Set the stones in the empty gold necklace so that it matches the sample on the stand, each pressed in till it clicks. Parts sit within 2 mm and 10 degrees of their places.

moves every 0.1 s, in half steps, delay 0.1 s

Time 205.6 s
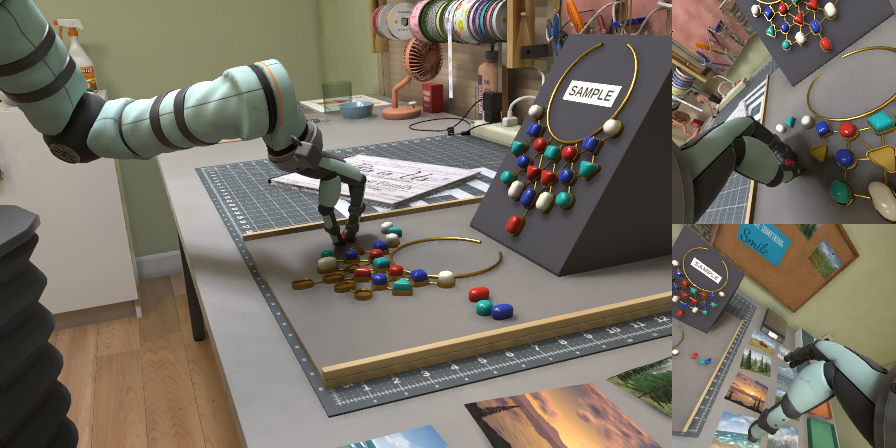C518 R502494365500600500600500491081t513490603i518589604m503590605e464434295 L493570449500600500426500433007t513472605i517455606m503450605e410534469

L498492499
L498486499i500503499e507496504
L499478497e509494505
L498474495500498500500
L499472490500492500500
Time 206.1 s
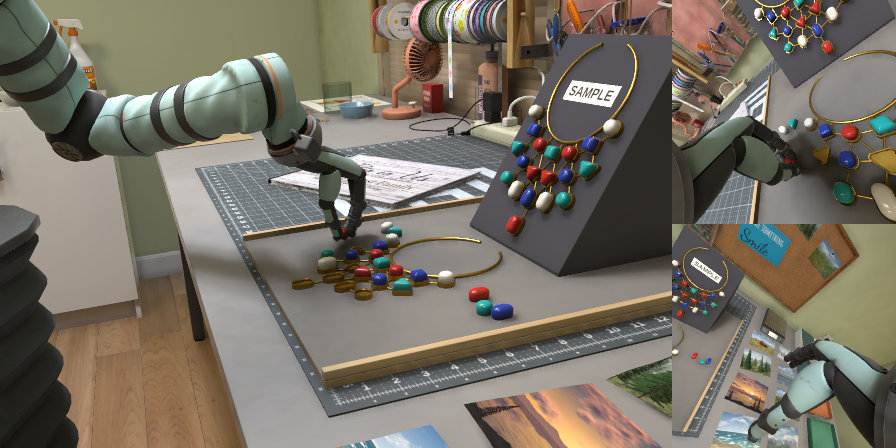C518 R502494365500600500600500491081t513490603i518589604m503590605e464434295 L493567449500600500426500433006t513471605i518455605m503450606e411533470

L499478481500484500500
L501484469502474501500
L504490456502468501500
L505494450500468500500
L504498447500468500500
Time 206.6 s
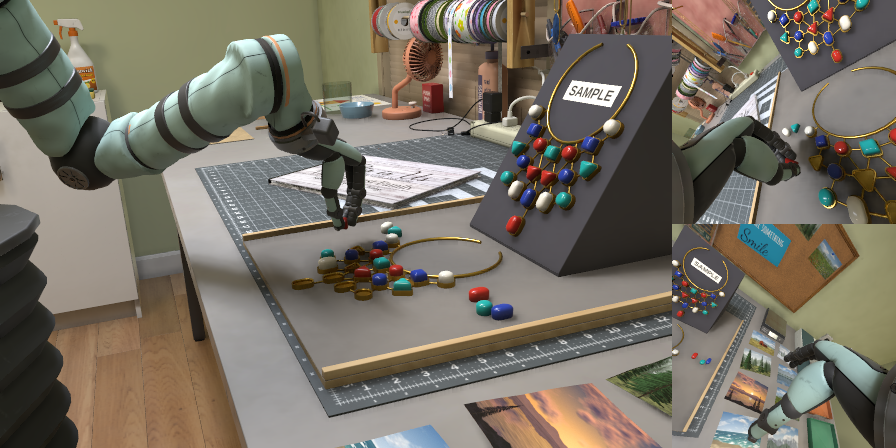C518 R502494365500600500600500491081t513490603i518589604m503590605e464434295 L494563443500600500440500420006t513471605i518455605m503450606e416542456

L502502446500468500500e528528404
L502506451502468501500
L503506458502468501500
L502506467501472498500
L501504478501480498500
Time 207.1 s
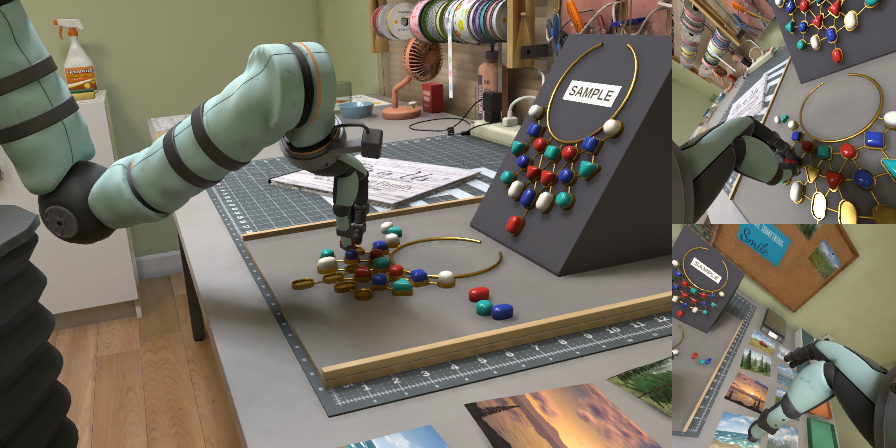C518 R502494365500600500600500491081t513490603i518589604m503590605e464434295 L496564430499600500468500405006t513471605i518455605m503450606e423550429

L498500487500488500500
L498500495
hold
hold
hold
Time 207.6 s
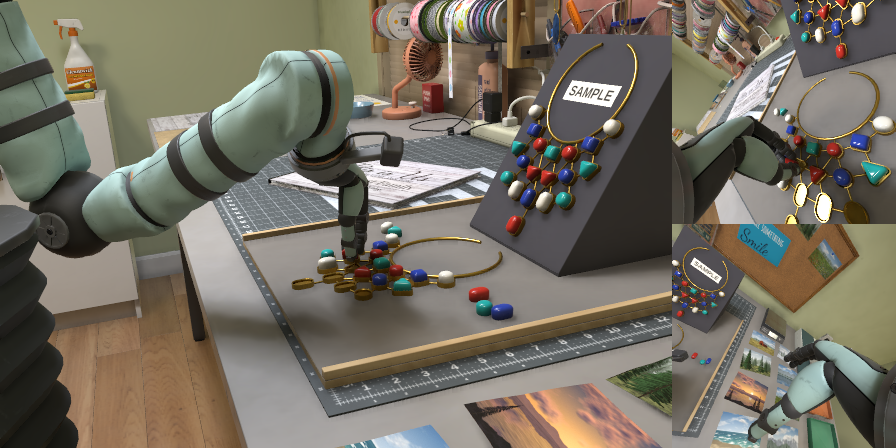C518 R502494365500600500600500491081t513490603i518589604m503590605e464434295 L496566426500600500478500402006t513471605i518455605m503450606e424550422

Li500502499m501504498
hold
hold
L502502501500498500500
L504506500500496500500
L503506499
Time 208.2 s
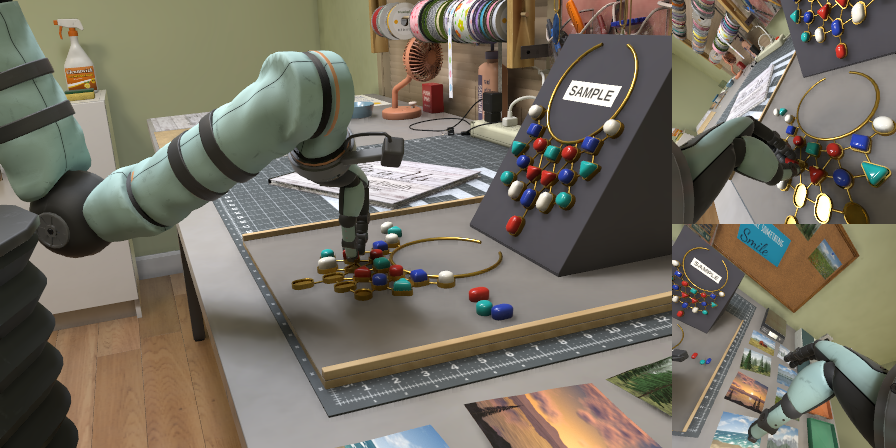C518 R502494365500600500600500491081t513490603i518589604m503590605e464434295 L496566426500600500478500402006t513472605i518455605m503451605e424550422

L501506498
L498508499
L498506499
L498502499
hold
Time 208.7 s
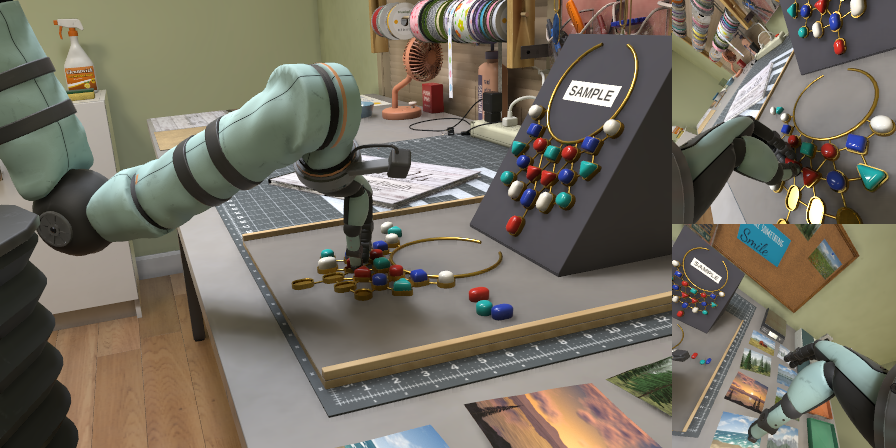C518 R502494365500600500600500491081t513490603i518589604m503590605e464434295 L497569426500600500479500402006t513472605i518455605m504451605e424550423

L498502499
Lt500494498
Lt500495499m500503500
Lt500498500i500501500m500501500
L498500499t500501500i500499500m500499500
Lt500501500i500498500m500498500
